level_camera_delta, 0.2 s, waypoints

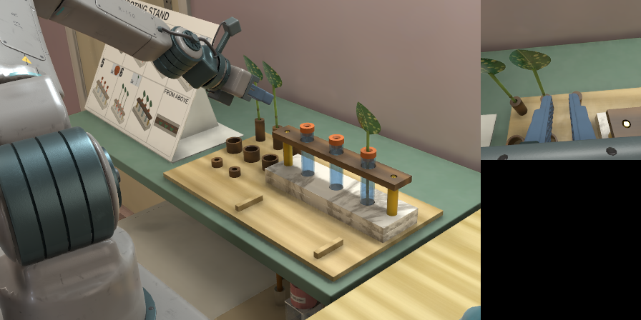R 11 469 1186, 64 59 50, 62 -1 -79, 18. Camera 624, -3 45 89, 100 7 0

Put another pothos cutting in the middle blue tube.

R498506533500500500500
